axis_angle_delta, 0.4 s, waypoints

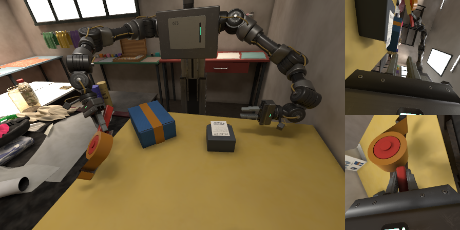R 734 -259 975, 37 43 -82, -17 -84 -52, 22. L 469 321 934, 11 -99 0, 0 0 100, 24. Base. Camera 1167 187 1366, -80 -25 -54, -25 97 -8

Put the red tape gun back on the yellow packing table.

right position: 4.5 -0.3 -5.7; rotation: -0.83 -0.44 0.34 27.8; gripper: 0.0
left position: 0.0 0.0 0.0
base: 0.0 0.0 0.0
